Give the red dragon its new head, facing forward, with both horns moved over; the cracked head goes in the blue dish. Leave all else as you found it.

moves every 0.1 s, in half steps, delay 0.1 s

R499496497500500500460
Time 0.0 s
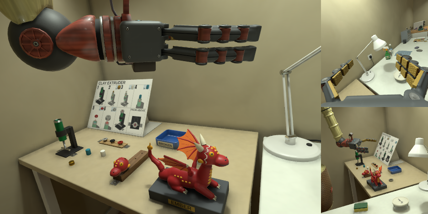C516 R528494329597506523521521405132e442392281

R494502498500500504460
R487510499502502510460
R473526502503502519500
R459540504505504530460
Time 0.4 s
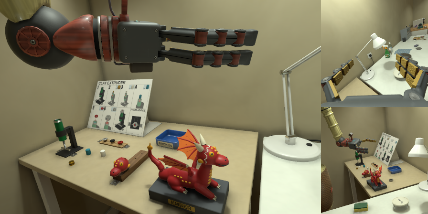C516 R526496329597510522520523405128e441392280

R449550507505504539460
R447554508506504542460
R447556506504504541460
R449558507504506541460
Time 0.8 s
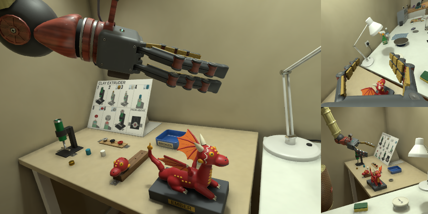C516 R516507331592534521510531405094e436389278

R451558508505506544460
R453558508505504544460
R455560509506504542460
R459562509506504542460
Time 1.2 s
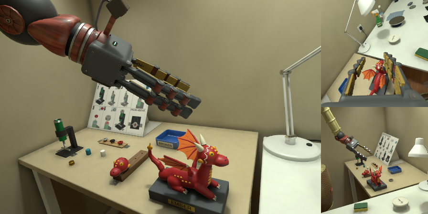C516 R507519334580558519497535406057e434386277

R467564510504504541500
R479562508503504538500
R491554507505502530500
R502538505503502519500
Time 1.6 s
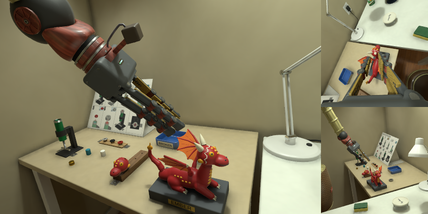C516 R501532336562576519484536408022e437387279

R506522502
R503508499501500503500
hold
hold
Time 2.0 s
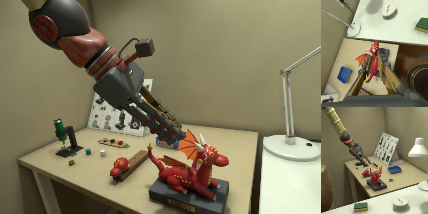C516 R502537337558579519482536408022e440389282

hold
hold
hold
hold
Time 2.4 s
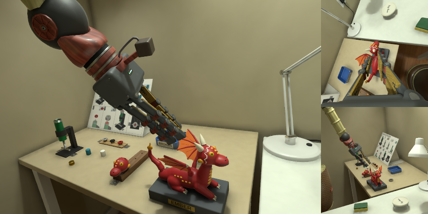C516 R502537337558579520482536408022e440389282

R500494496
hold
R500494496
hold
hold
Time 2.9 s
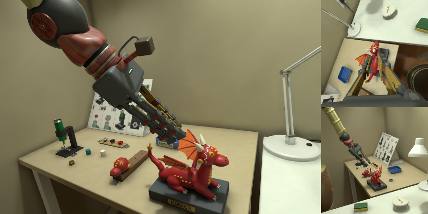C516 R502536337558579520482536408022e440389281

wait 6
R510506498
R522516500
R536526502500498500500
R543532505
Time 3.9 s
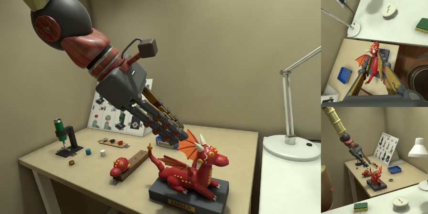C516 R504538337558579520482536408022e442390282

R542534505502498501500
R534534506502498501478
R523526503
R514518502
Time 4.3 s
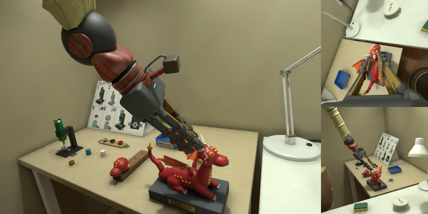C516 R512545339557579521483536408022e448396287

R506506501
hold
hold
hold
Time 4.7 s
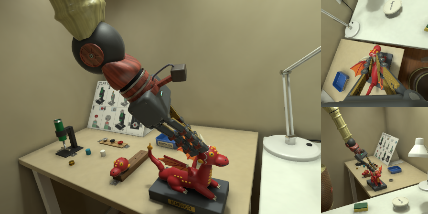C516 R514548340557579521483536408010e450399288

hold
hold
hold
R492484494
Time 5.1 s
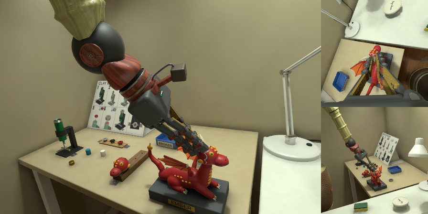C516 R514548340557579521483536408009e450399288

R482472492501502498500
R464454498501510498500
R449448507500520500500
R444452524500530500500
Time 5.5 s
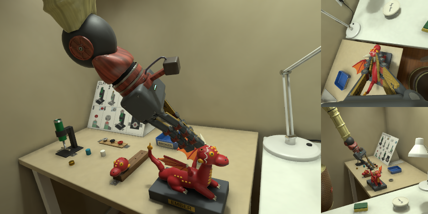C516 R511544339558579520482537409009e447395286

R444464535498536499500
R444476544497540501500
R445482548497540501500
R445488548499540502500
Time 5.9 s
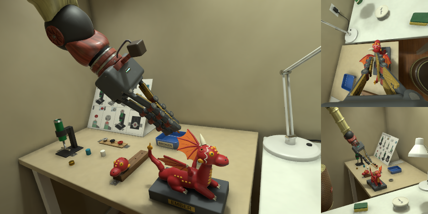C516 R499536346562579506461536415009e439391293

R445492548500540500500
R446496551500540500500
R447502553500540500500
R447506553500540500500
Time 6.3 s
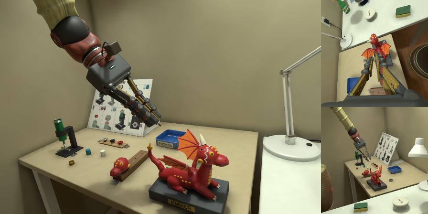C516 R488534356561579488440536429009e434394305

R448510552500540500500
R450512551500540500500
R450518551499540502500
R450522551500540500500
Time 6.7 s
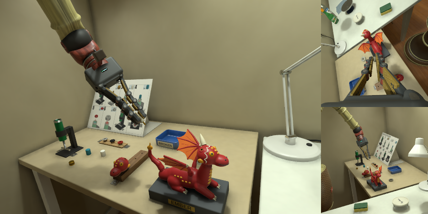C516 R478537367555578471422535448009e431403319

R453524550500540500500
R454528548500540500500
R454532546500540500500
R455536544500538500500
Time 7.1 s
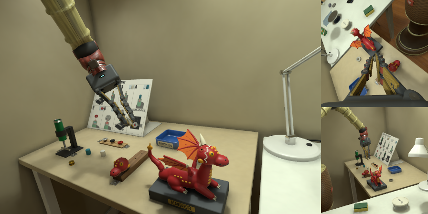C516 R468542378544578456411535471009e430416332

R456540542500538500500
R459546539500540500500
R463552532500540500500
R469556522500536500500
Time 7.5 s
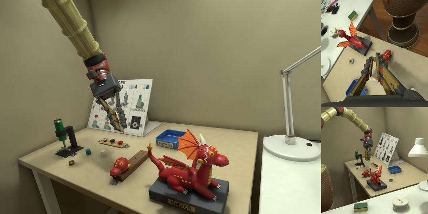C516 R459550387531578445406535496009e430431343

R476556510502532501500
R488546497503522499500
R498532488
R501514487
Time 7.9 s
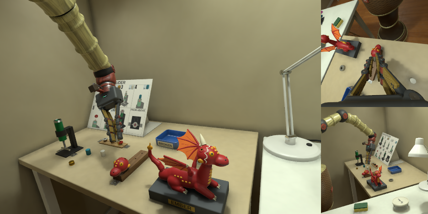C516 R454562391519577439408535516009e432444349

hold
R501496498500502500500
hold
hold
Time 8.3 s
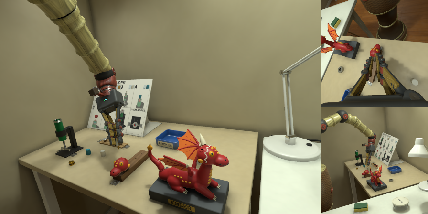C516 R454564390518578440408535518009e433445349

hold
hold
hold
hold
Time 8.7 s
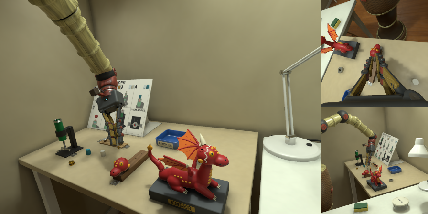C516 R454564390518578439408535518009e433445349

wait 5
R501500494
R499504491
R501506487
R501504487502498501500
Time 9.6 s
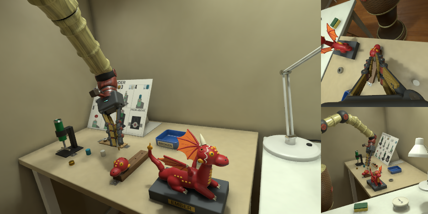C516 R454565389518578439408535518009e433446349

R501504487
R500506489
R500506489
R502506490
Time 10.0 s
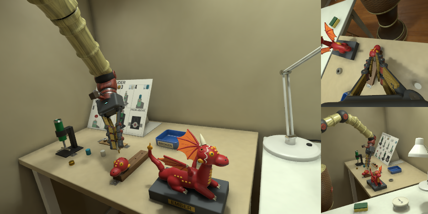C516 R454567388518578440408535518009e433445348

R502506490
R502504490
R501502492
R502502494
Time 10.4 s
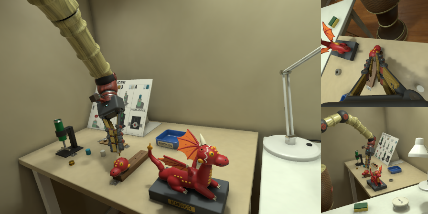C516 R455569386518578440408535518009e433445348

R502504494
R502504494
R501502492
R499502491
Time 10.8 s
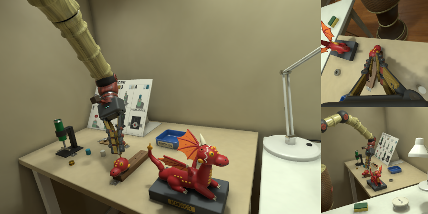C516 R455570386518578440408535518009e434446349

R499504491
R501502494
R501502494
R501500494
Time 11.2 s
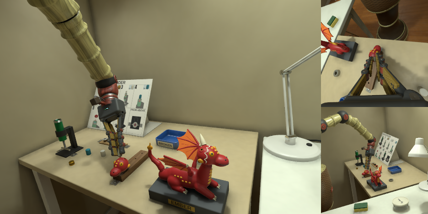C516 R455571385518578440408535518009e434446349

R501500494
R501502494
R501502492
R499496497
hold
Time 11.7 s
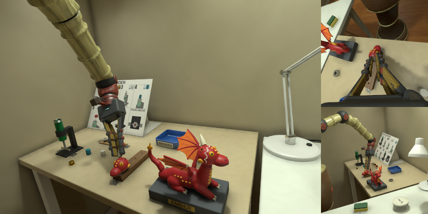C516 R455571384518578440408535518009e434446348

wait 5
R502498496
R502500494500500500510
R501500494500500500508
hold
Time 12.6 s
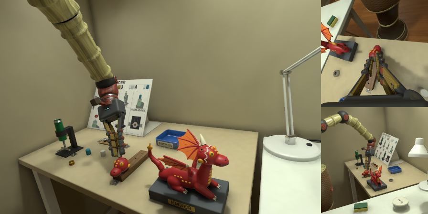C516 R455571384518578440408535518009e434446349

hold
hold
hold
R500494500
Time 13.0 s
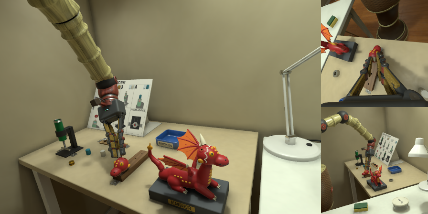C516 R455572384518578440408535518017e434446349

R497482507
R494468519500500500505
R493454527
R499446528499498502500
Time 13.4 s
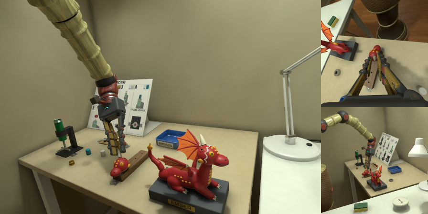C516 R455569386518578440408535518017e434446349

R520436519499490508500
R546428504496484514500
R572426483495478517500
R588430468494476519500
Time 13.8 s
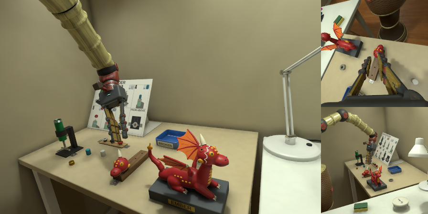C516 R458558390518578440405530512022e435441347

R597438456493472521500
R598444453495472522500
R598450448493472521500
R597454446494474519500
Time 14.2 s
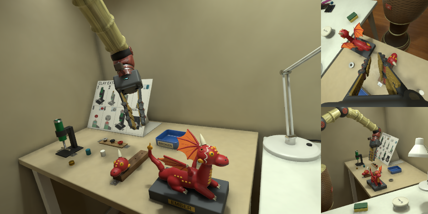C516 R477546383517579441402516493022e445431340

R599460442494472519500
R599464440493472521500
R599472436493472521500
R595480434493474521500
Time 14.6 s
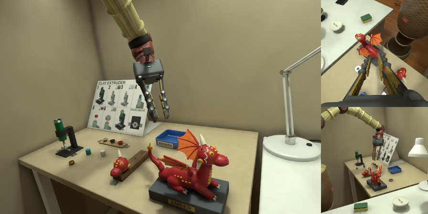C516 R497538372517579441403501474022e455423332

R587494433495474517500
R571508435496478516500
R546516448496486509500
R523516466498492504500
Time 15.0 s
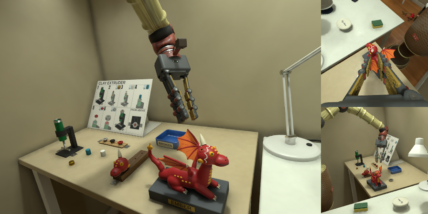C516 R514537359516579441410487458022e464419325

R507512483
hold
hold
hold
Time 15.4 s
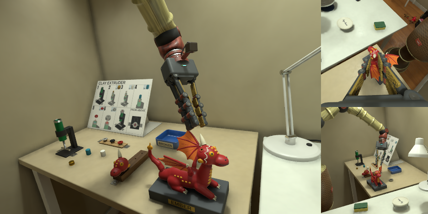C516 R517540355516579441412485455022e466420324

hold
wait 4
R501508492499502502500
R504520484500504504500
R506530476500506504500
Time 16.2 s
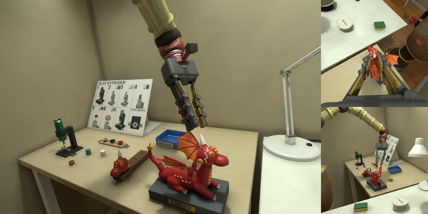C516 R518541354515579440412484456022e466420324

R507530473501504503478
R504524476
R502516481500500500500
R500506489
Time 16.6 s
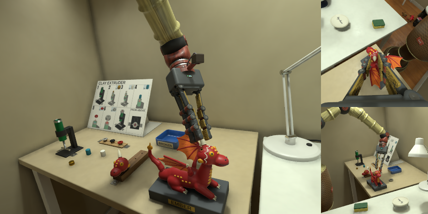C516 R519547350513579440411483458022e469423324

hold
hold
hold
hold
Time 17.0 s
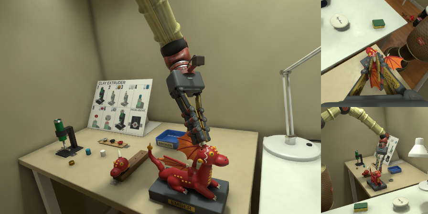C516 R519548350513579440411483458010e470423324

hold
hold
R497484507
R492470518500502500500
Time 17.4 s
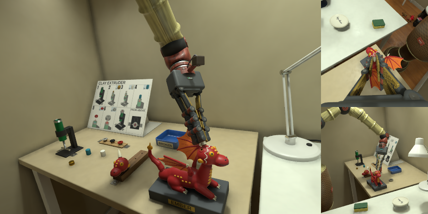C516 R519548350513579440411482458009e470423324

R481454533503510503500
R469448543505522509500
R456450548506532511500
R444464546507536514500
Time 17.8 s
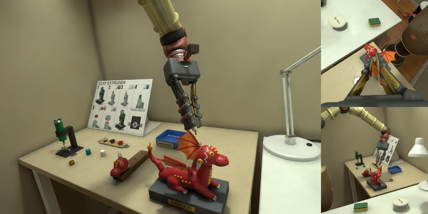C516 R514539357505581441408481466009e468422324

R436482544507538514500
R429496544508540517500
R428512541508540517500
R430522538509540515500
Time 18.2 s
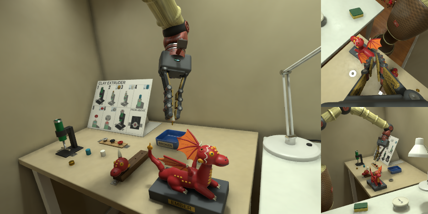C516 R502537367482583446404473489009e469423326

R431532534509540515500
R433538530509540515500
R436546527509540515500
R440550524509540515500
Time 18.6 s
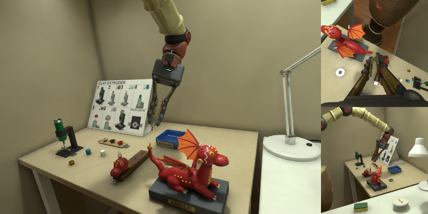C516 R488544374462582458408464513009e470427328

R444556520509540515500
R445558516509540515500
R450558511510538513500
R454554506508534512500
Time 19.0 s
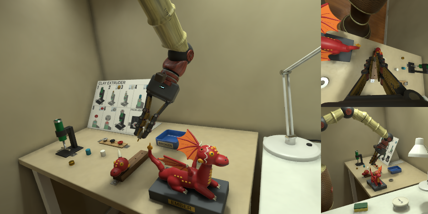C516 R477555379445580475418454534009e473431328

R462542501505524509500
R473532497503514503500
R486516496
R494504498502502501500
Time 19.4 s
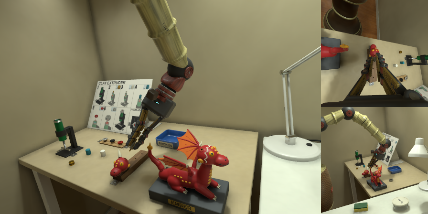C516 R471564380439578485426450544009e474434328

R499496497
hold
hold
hold
hold
